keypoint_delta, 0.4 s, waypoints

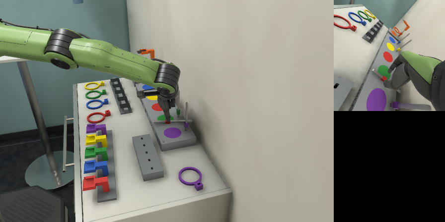R 0 535 804, 15 99 3, -13 -1 99, 14, tips 15 28 124, 15 70 126, 6 43 74, -10 40 66. Base. Camera 602, 0 54 84, 100 0 0

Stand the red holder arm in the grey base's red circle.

R498522501508498494508499503t500500500i500500500m500500500r500500500 B500500500
